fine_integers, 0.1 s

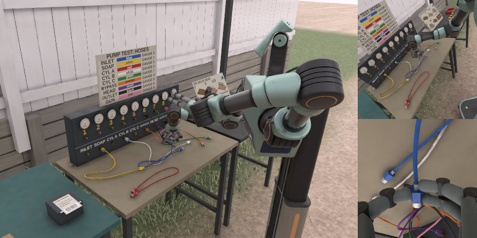R 458 -490 89, 7 -28 -96, 99 14 3, 10, tips 0 -16 131, 12 9 131, -12 13 132. L 352 99 553, 4 -94 -34, -91 11 -40, 126, tips 0 102 126, 12 -103 129, -12 -103 129. Base. Camera 416 1132 981, 0 -91 -42, -100 -1 3
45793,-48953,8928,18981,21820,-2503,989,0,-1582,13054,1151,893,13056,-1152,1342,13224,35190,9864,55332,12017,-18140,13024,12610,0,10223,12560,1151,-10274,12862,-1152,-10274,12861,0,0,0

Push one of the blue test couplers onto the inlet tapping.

45798,-48933,8928,18994,21807,-2500,22,0,-882,12655,1152,490,12851,-1151,541,12828,35219,9887,55321,12028,-18128,13006,12610,0,10194,12531,1152,-10262,12835,-1152,-10262,12835,4,-2,1
